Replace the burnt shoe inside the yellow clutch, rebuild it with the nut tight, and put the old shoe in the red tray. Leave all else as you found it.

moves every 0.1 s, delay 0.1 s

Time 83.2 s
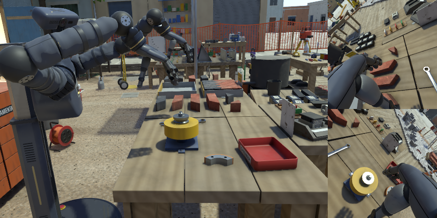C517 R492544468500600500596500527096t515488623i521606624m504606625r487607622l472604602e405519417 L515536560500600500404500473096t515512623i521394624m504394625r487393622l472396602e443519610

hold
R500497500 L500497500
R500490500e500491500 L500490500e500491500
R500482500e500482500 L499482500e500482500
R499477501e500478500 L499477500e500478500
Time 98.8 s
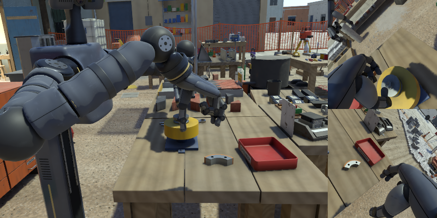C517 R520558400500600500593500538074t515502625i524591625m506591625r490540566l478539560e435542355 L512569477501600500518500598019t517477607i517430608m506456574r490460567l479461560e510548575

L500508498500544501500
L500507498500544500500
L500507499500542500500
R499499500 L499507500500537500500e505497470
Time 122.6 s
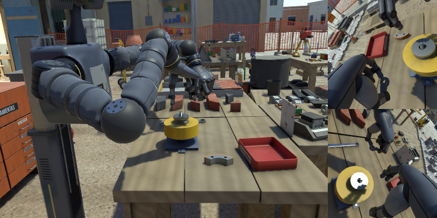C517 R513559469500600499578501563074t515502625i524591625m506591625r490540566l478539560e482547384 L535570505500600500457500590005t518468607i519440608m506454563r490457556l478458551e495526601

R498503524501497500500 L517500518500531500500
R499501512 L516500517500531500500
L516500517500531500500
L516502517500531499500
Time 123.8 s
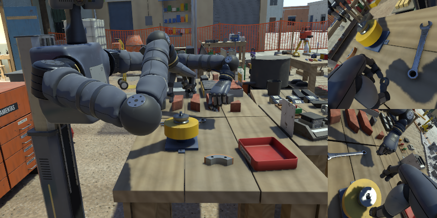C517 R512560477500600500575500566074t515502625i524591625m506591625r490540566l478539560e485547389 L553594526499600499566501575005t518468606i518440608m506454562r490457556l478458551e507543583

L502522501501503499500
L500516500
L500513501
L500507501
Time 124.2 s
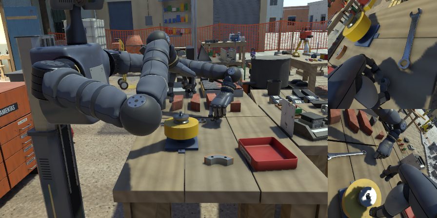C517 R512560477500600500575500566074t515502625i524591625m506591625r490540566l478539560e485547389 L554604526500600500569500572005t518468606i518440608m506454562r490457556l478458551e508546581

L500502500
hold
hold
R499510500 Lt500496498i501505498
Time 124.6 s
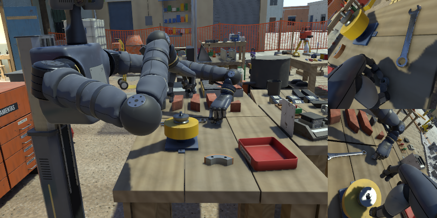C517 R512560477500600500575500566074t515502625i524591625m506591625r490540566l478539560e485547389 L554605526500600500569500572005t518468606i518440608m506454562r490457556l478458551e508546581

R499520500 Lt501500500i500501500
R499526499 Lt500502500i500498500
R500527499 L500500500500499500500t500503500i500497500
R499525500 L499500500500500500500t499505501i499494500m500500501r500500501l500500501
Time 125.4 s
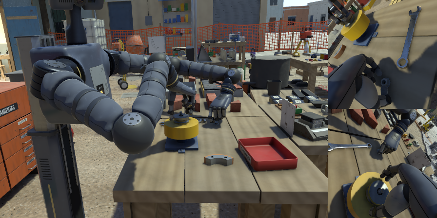C517 R512578477500600500575500566074t515502625i524591625m506591625r490540566l478539560e480559387 L554601526500600500569500572015t517474607i517432608m506456568r490458559l479460554e508544582

L500494500m500501505r500500504l501502503
R500500500 Lr500500502l501501503
Lm500501502r500500502
Rt500503500i500496500m500496500 L500497500m500500501
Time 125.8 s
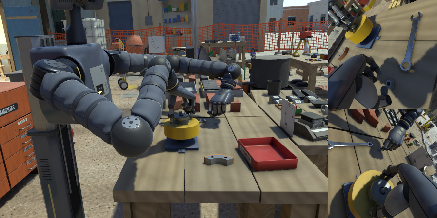C517 R512579477500600500575500566074t515502625i524591625m506591625r490540566l478539560e480559387 L554599526500600500569500572015t517474606i517432607m506456573r490459564l479462558e508544582

R500499500t500504500i500495500m500495500 L500482500r500500501l500500501
R500498500i500495500m500495500 L499467500e501482503
Rt500504500i500495500m500495500 L499468500
Ri500495500m500495500 L500477500
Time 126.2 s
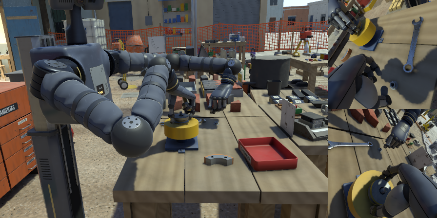C517 R512579477500600500575500566065t515506625i524586625m506586625r490540566l478539560e480559387 L554589526500600500569500572015t517474606i517432607m506456574r490459566l479462559e508538583

Rt500503500i500495500m500495500 L500488500
Rt500504500i500495500m500495500
Ri500499500m500495500
Rt500504500i500501500m501500500
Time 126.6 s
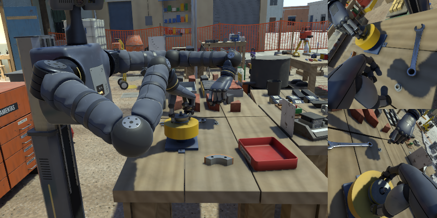C517 R512579477500600500575500566056t515510625i524580626m506581626r490540566l478539560e480559387 L554585526500600500569500572015t517474606i517432607m506456574r490459566l479462559e508537583

Rt500504500m500501500
Rt500504500
Rt500506500i499496500m500495499l500500499
Rt501519497i499489499m500487497r500500498l501500497
Rt502531492i498482497m500481495r500500497
Rt503534491i498482497m499481495r500500497l501501497
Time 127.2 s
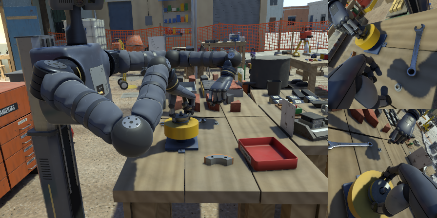C517 R512579477500600500575500566050t515514624i524579625m506580625r490540564l479539558e480559387 L554585526500600500569500572015t517474606i517432607m506456574r490459566l479462559e508537583

Rt503536490i498481496m499479494r500500497l501500497
R500499500r500500497l500500498
R500494500r500500497l500500498
R500488500r500500497l500500498
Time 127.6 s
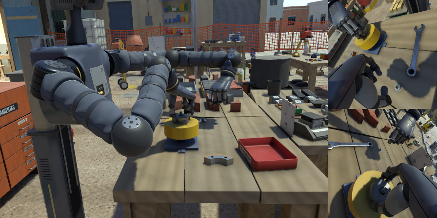C517 R512579477499600500575501566049t516515625i524579625m505579625r490540560l479540555e480559387 L554585526500600500569500572015t517474606i517432607m506456574r490459566l479462559e508537583

R500478500
R500470500r500501498l500501498
R500466500
R499461500
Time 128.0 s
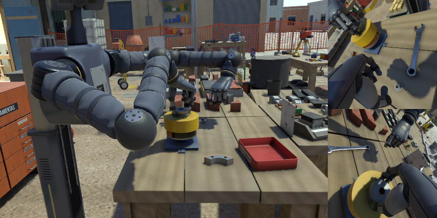C517 R512569477499600500575501566049t516514625i524578625m505579625r491541558l479540552e483553388 L554585526500600500569500572015t517474606i517432607m506456574r490459566l479462559e508537583

R499461501t501536490r499501499l500501499
R501465501
R512474503
R525482505t500536490r500501499
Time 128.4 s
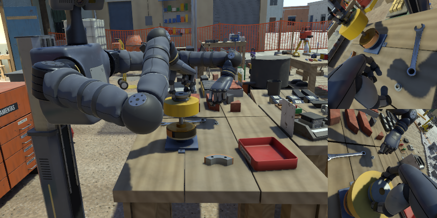C517 R513556477500600500575500566049t516514625i524578625m505579625r490542557l478541551e486547390 L554585526500600500569500572015t517474606i517432607m506456574r490459566l479462559e508537583

R537492508
R545499509e510497516
R548502510e510497517
R547504510e510499519
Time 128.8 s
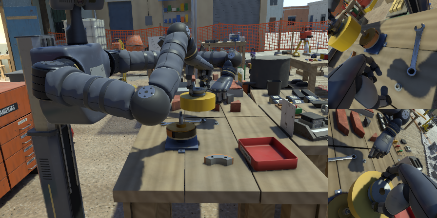C517 R533555482499600500575501566049t515514625i524578625m505579625r490542556l478541551e491544399 L554585526500600500569500572015t517474606i517432607m506456574r490459566l479462559e508537583

R542512509e508503517
R537523508e506508516
R526534505e501517509
R516541503e497521503
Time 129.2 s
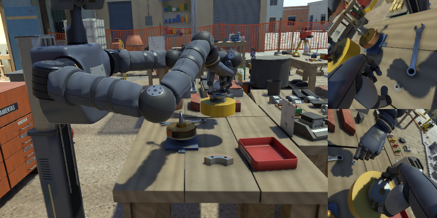C517 R548564486499600500575501566049t514515625i524578625m505579625r490542556l478541551e494545405 L554585526500600500569500572015t517474606i517432607m506456574r490459566l479462559e508537583

R508542502e495523501
R505538501e494521500
R503529501e495516500
R501519501e497510500
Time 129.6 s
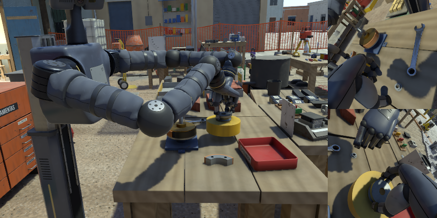C517 R553585486499600500575501566049t514514625i524578625m505579626r490542556l478541551e491557406 L554585526500600500569500572015t517474606i517432607m506456574r490459566l479462559e508537583

R500512501e497507499
R499510500e497506499
R498504500e498503499
Re500500500
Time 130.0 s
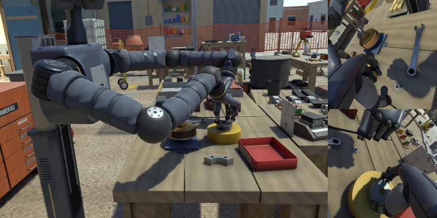C517 R553590486500600500575500566049t514514625i524578625m505579626r490542556l478541551e491560406 L554585526500600500569500572015t517474606i517432607m506456574r490459566l479462559e508537583

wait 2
R499498500
hold
L499499500
L499498500
hold
L499499500
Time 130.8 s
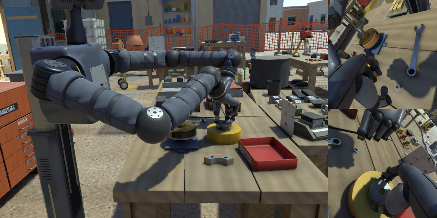C517 R553590486500600500575500566049t514514625i524578625m505579626r490542556l478541551e490560406 L554585526500600500569500572015t517474606i517432607m506456574r490459566l479462559e508537583

hold
hold
R499496500
hold
hold
hold
R499496500
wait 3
R499499500t502526494i499488498m501486496
Rt500508499i500496500m500496499
Rt500499500i500501500m500501500
Rt500498500i500502500m500502500
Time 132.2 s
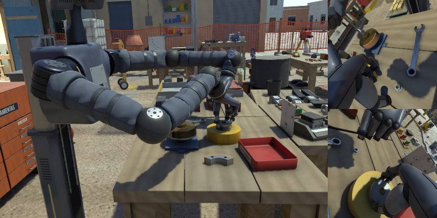C517 R553590486500600500575500566051t514513625i524578625m505580626r490542556l478541551e490560406 L554585526500600500569500572015t517474606i517432607m506456574r490459566l479462559e508537583

Rt500497500i499503500m500503500
Rt500496500i500504500m500504500r500500501
Rt501492500i500509500m500508500r500498503l500499504
Rt501495500i500505500m501505500r500498506l500499503
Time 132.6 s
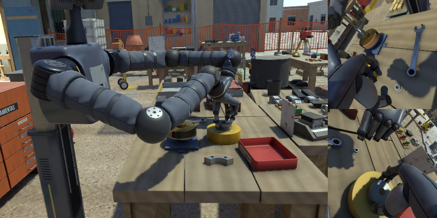C517 R553589486500600500575500566060t514509625i524583625m505584626r490542557l478541551e490560406 L554585526500600500569500572015t517474606i517432607m506456574r490459566l479462559e508537583

Rt501498500m501502500r500499504l501497504
Rl501499504
R500501500t500501500r500500502l500500504
R500502500500499500500
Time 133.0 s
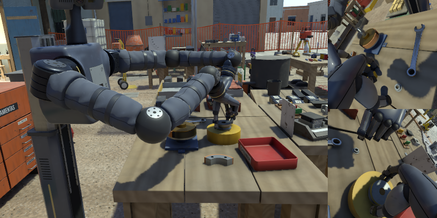C517 R553590486500600500575500566067t515505625i524587625m506588626r490541562l479539557e490560406 L554585526500600500569500572015t517474606i517432607m506456574r490459566l479462559e508537583

R500502500r500500502l500500502
Rr500500502
R500497500r500500502
R500485500500501500500r500500502
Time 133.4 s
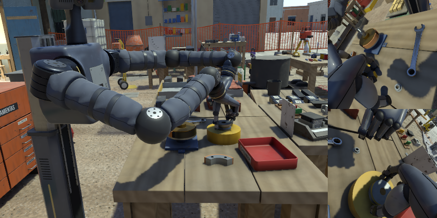C517 R553590487500600500574500567067t515506625i524587625m506588626r490540564l478539559e490560406 L554585526500600500569500572015t517474606i517432607m506456574r490459566l479462559e508537583

R499470500
R494459499
R485456497
R470464494
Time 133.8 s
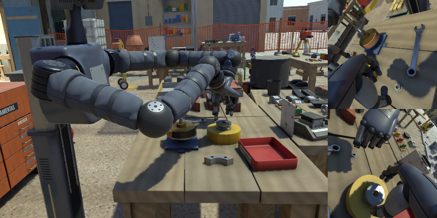C517 R552579486500600500575500566067t515506625i524587625m506588626r490540566l478539560e492555406 L554585526500600500569500572015t517474606i517432607m506456574r490459566l479462559e508537583

R457476492
R450484490
R449488489e488496477
R449493490
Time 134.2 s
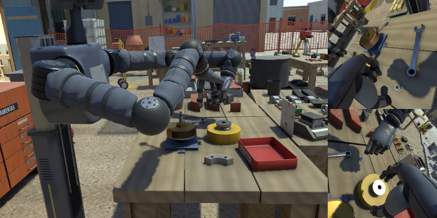C517 R532566482500600500575500566067t515506625i524587625m506588626r490540566l478539560e488551396 L554585526500600500569500572015t517474606i517432607m506456574r490459566l479462559e508537583

R452497491
R463501493
R475502495
R487502498
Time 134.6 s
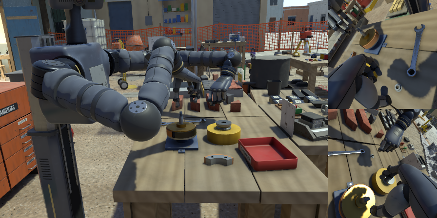C517 R514565478501600500575500566067t515506625i524587625m506588626r490540566l478539560e484552389 L554585526500600500569500572015t517474606i517432607m506456574r490459566l479462559e508537583

hold
R500500500
hold
R500502500t500504500i500495500m500495500
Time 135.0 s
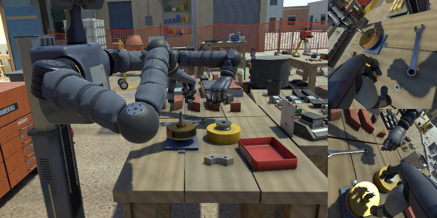C517 R512565477500600500575500566067t515506625i524587625m506588626r490540566l478539560e484552389 L554585526500600500569500572015t517474606i517432607m506456574r490459566l479462559e508537583

R499510500
R499519500t500504500i500495500m500495500
R499525499t500504500i500497500m500496500
R499526499t500504500
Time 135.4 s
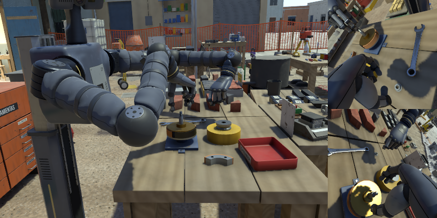C517 R512571477500600500575500566057t515510625i524581625m506582626r490540566l478539560e482556388 L554585526500600500569500572015t517474606i517432607m506456574r490459566l479462559e508537583

R500524500t500501500
R500521500t500507500i500495500m500495499r500500499l501500499
R500518500t500500499i500499500m500499500r500499500l501500500
R500514500t500501500i500501500m500501500r500500501
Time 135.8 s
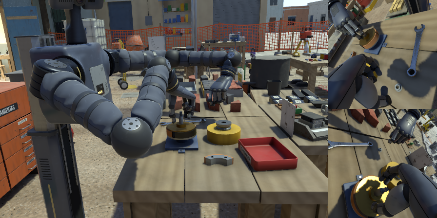C517 R512580477500600500575500566051t515513625i524579625m506579625r490540566l479539559e479560387 L554585526500600500569500572015t517474606i517432607m506456574r490459566l479462559e508537583

R500508500t500498500r500500501
hold
hold
Rt500501500i500499500m500499500
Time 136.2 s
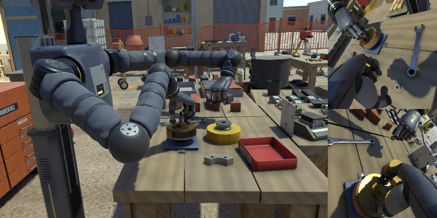C517 R512584477500600500575500566051t515514624i524580625m506580626r490540566l479539560e478563387 L554585526500600500569500572015t517474606i517432607m506456574r490459566l479462559e508537583

R500499500t500505500i500495500m500495500
R500498500
Rt500505500i500495500m500495500
Rt500504500i500495500m500495500
Rt500504500i500495500m500495500
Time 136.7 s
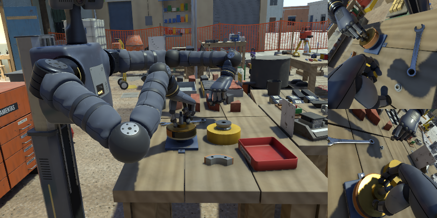C517 R512584477500600500575500566040t515519624i524574625m506574626r490540566l479539560e478562387 L554585526500600500569500572015t517474606i517432607m506456574r490459566l479462559e508537583

Rt500504500i500495500m500495500
Rt500504500i500495500m500495500
Rt500505500i500495500m500495500
Rt500499500i500495500m500499500
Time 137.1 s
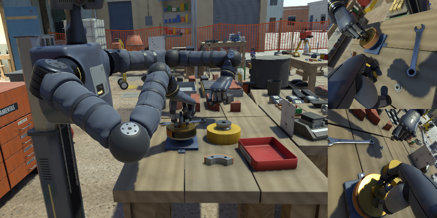C517 R512584477500600500575500566031t515522625i524568625m506568626r490540566l479539560e478562387 L554585526500600500569500572015t517474606i517432607m506456574r490459566l479462559e508537583

Rt500505499i499498500m500497499r500500499
Rt501514496i499496498m500494497r500500497l500500498
R499499499t501520495i499494498m500492497
R500494500t501515496i499494498m500494497r500500497l500500497
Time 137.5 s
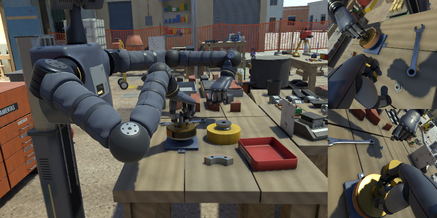C517 R512584477500600500575500566028t516524624i524567625m506568625r490540564l479539558e478562386 L554585526500600500569500572015t517474606i517432607m506456574r490459566l479462559e508537583

R500487500i499493498m500492497r500500497
R500478500t501516496i499492498m499491497r500500497l501501498
R500471500t501518496i499491498m499490497r500500497l501501498
R500466500t501520495i499490497m499489496r500500497l500501498
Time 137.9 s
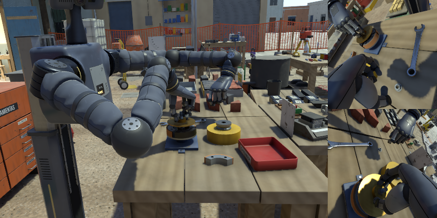C517 R512577477500600500575500566028t515524624i524567625m506568625r490540561l479540555e479560387 L554585526500600500569500572015t517474606i517432607m506456574r490459566l479462559e508537583

R500466499m500489496l500500498
R498473490r500501497l500500498
R495481478l500501498
R492490464
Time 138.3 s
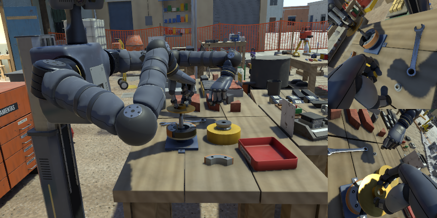C517 R511565474500600500575500566027t515525624i524566625m506567625r491541558l479540553e482552387 L554585527500600500569500572015t517474606i517432607m506456574r490459566l479462559e508537583

R490499452e462498461
R489503448t502520495r499501499l500501499e453499458
R490505448e448499462
R490513452
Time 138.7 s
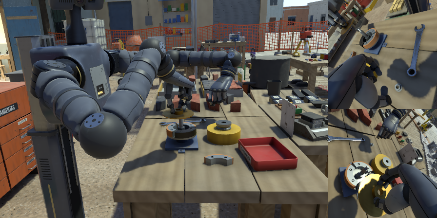C517 R508565450500600500575500566027t515525624i524566625m506567625r490542556l478542551e462551367 L554584526500600500569500572015t517474606i517432607m506456574r490459566l479462559e508537583

R491522457t503520494r500502499
R494535468
R496545480
R497549488
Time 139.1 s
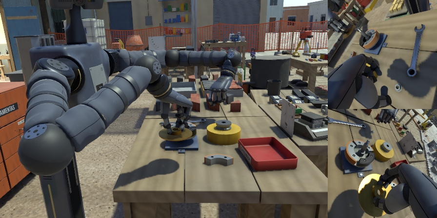C517 R505580436500600500575500566027t516525624i524566625m506567625r490543555l478542551e441553358 L554585526500600500569500572015t517474606i517432607m506456574r490459566l479462559e508537583

R498546492
R499536495
R499526497
R499519499
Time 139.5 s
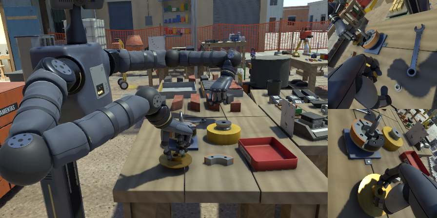C517 R504597433499600500575500566027t516525624i524566625m506567625r490543555l478542551e434556357 L554585526500600500569500572015t517474606i517432607m506456574r490459566l479462559e508537583

R499515500
R500508501
R500501500
hold
